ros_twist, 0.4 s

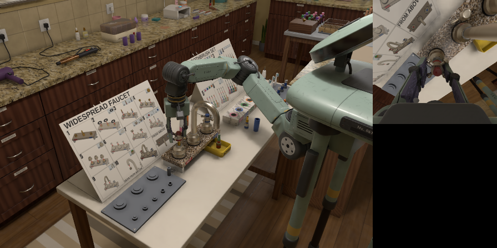R 544 312 1002, 0 0 -100, -51 -86 0, 37. Base. Camera -210 918 1664, 64 -55 -54, -65 -76 0

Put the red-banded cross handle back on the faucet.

twist: {linear: {x: -0.003, y: -0.001, z: -0.017}, angular: {x: 0.00, y: 0.00, z: 0.00}}
gripper: {position: 0.026}
cmd_vel: {linear: {x: 0.000, y: 0.000}, angular: {z: 0.000}}
